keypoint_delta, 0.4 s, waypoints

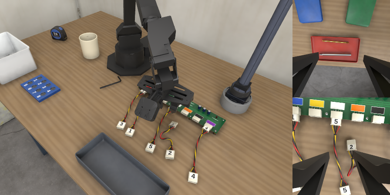R 73 448 409, 15 98 16, 85 -4 -52, 35. L 442 298 -93, -5 100 4, 75 6 -66, 66. Camera 527, 2 70 71, 100 -2 0

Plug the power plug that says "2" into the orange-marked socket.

R502546489521503489522491494 L500500500
